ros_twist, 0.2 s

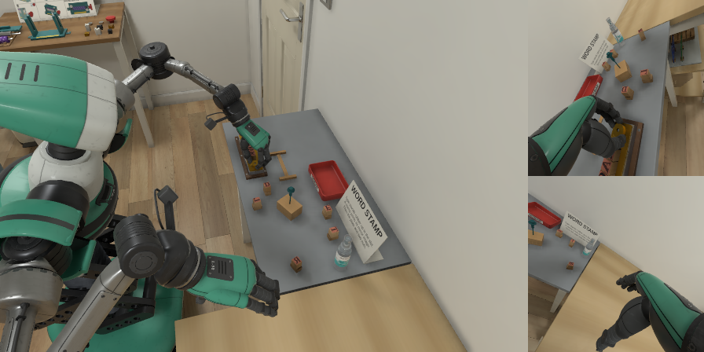R 491 -358 226, 0 0 -100, 100 0 0, 96, tips 15 -12 123, 21 106 124, 4 106 125, -13 107 122, -28 104 102. L 557 151 43, -2 1 -100, -77 63 2, 18, tips 16 -30 124, 24 -63 125, 6 -64 125, -10 -40 61, -21 -40 55. Camera 520 -605 765, 6 69 -72, 99 -10 -1

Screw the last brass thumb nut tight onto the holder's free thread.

right_twist: {linear: {x: 0.000, y: 0.000, z: 0.000}, angular: {x: 0.00, y: 0.00, z: 0.00}}
right_gripper: {position: 0.096}
right_thumb: {thumb_x: 0.000, thumb_y: 0.000, thumb_z: 0.000}
right_index: {index_x: 0.000, index_y: 0.000, index_z: 0.000}
right_middle: {middle_x: 0.000, middle_y: 0.000, middle_z: 0.000}
right_ring: {ring_x: 0.000, ring_y: 0.000, ring_z: 0.000}
right_little: {little_x: 0.000, little_y: 0.000, little_z: 0.000}
left_twist: {linear: {x: 0.001, y: 0.003, z: -0.002}, angular: {x: 0.00, y: 0.00, z: 0.82}}
left_gripper: {position: 0.020}
left_thumb: {thumb_x: -0.004, thumb_y: 0.038, thumb_z: 0.009}
left_index: {index_x: 0.003, index_y: -0.023, index_z: 0.004}
left_middle: {middle_x: 0.000, middle_y: -0.023, middle_z: 0.006}
left_ring: {ring_x: 0.000, ring_y: 0.000, ring_z: 0.000}
left_little: {little_x: 0.000, little_y: 0.000, little_z: 0.000}
